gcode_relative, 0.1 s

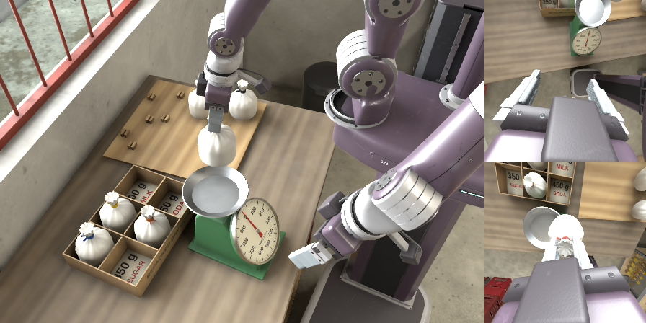R 173 -465 1139, 5 -13 -99, -92 -38 1, 30. L 391 -148 1198, -10 -46 -88, -98 21 0, 94. Base. Camera 819 -62 1862, -59 -31 -75, -46 89 -1

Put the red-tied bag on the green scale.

T1 G91 G1 X18.0 Y7.2 Z1.4 A0.1 B-0.1 C3.7 S0.1
